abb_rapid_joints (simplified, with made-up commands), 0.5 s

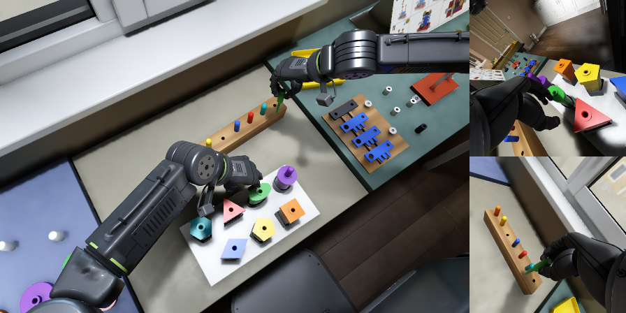R joints 107 51 -108 108 77 -51 38, 553 -158 965, 0 0 -100, 90 44 0, 8, tips 12 29 105, 20 51 105, 5 49 105, -9 35 50, -18 34 45. L joints 91 37 -101 104 118 -55 -55, 430 34 891, 0 0 -100, 34 94 0, 31, tips 12 -17 105, 20 -60 105, 5 -61 105, -8 -34 56, -18 -33 50. Torso joints 663. Base. Camera 300 172 1535, 29 -24 -93, -54 -84 5
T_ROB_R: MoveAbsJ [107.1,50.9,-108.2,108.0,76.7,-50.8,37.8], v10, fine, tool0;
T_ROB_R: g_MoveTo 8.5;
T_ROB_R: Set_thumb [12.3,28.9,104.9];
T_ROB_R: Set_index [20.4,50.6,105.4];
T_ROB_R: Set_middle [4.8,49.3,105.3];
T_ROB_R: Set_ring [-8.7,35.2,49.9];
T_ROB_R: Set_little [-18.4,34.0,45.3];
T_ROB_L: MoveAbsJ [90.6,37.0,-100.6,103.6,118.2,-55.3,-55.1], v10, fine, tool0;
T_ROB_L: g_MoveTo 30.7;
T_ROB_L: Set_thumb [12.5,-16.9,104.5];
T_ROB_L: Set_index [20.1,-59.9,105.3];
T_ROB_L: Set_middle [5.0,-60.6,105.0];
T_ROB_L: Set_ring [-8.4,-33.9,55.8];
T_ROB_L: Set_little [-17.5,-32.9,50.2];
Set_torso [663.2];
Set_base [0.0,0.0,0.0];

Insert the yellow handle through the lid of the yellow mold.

T_ROB_R: MoveAbsJ [107.8,47.9,-105.4,123.0,81.4,-48.5,29.5], v300, fine, tool0;
T_ROB_R: g_MoveTo 0.0;
T_ROB_R: Set_thumb [13.4,36.0,102.9];
T_ROB_R: Set_index [19.5,46.5,104.0];
T_ROB_R: Set_middle [5.5,47.3,104.5];
T_ROB_R: Set_ring [-8.7,35.3,49.5];
T_ROB_R: Set_little [-18.1,34.5,45.0];
T_ROB_L: MoveAbsJ [93.9,34.6,-104.6,95.0,113.0,-45.1,-35.6], v150, fine, tool0;
T_ROB_L: g_MoveTo 25.0;
T_ROB_L: Set_thumb [12.6,-21.4,104.2];
T_ROB_L: Set_index [19.1,-58.5,104.8];
T_ROB_L: Set_middle [5.0,-58.1,105.2];
T_ROB_L: Set_ring [-8.4,-33.9,54.7];
T_ROB_L: Set_little [-17.2,-32.9,49.8];
Set_torso [664.3];
